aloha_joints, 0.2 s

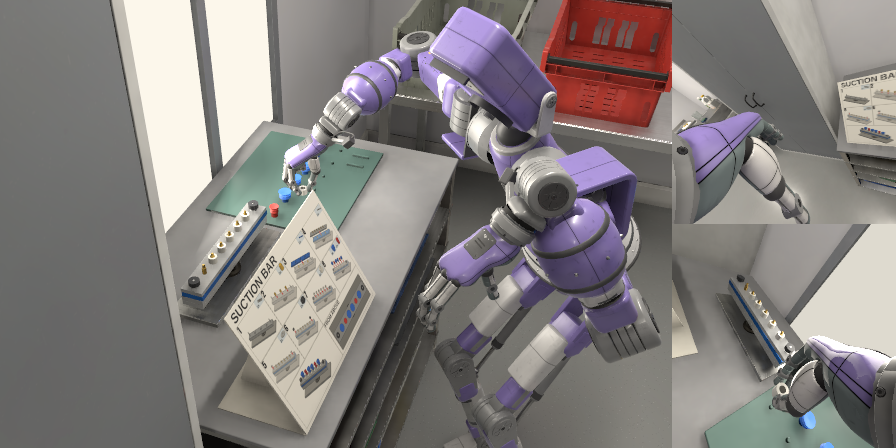R joints 121 100 -102 130 55 -56 52, 413 -388 912, 0 0 -100, 98 -18 0, 11, tips 15 31 124, 25 57 126, 6 58 125, -10 41 57. L joints 113 69 -26 103 80 -115 23, 434 388 1221, 0 0 -100, -100 0 0, 96, tips 15 12 123, 21 -106 124, 4 -106 125, -13 -107 122. Torso joints 396. Base. Camera 911 1103 2033, -29 -73 -62, -93 37 0
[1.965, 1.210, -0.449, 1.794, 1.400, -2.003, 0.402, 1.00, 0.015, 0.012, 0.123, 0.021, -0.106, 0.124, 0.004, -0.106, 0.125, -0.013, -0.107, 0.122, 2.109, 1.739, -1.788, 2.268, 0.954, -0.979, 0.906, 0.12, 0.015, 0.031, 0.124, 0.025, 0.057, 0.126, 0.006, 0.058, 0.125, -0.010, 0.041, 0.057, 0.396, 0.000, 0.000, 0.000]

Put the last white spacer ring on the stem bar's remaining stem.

[1.964, 1.210, -0.448, 1.793, 1.400, -2.002, 0.402, 1.00, 0.015, 0.012, 0.123, 0.021, -0.106, 0.124, 0.004, -0.106, 0.125, -0.013, -0.107, 0.122, 2.101, 1.560, -1.755, 2.145, 0.964, -1.007, 0.961, 0.01, 0.016, 0.045, 0.120, 0.023, 0.050, 0.123, 0.006, 0.052, 0.123, -0.010, 0.041, 0.057, 0.396, 0.000, 0.000, 0.000]
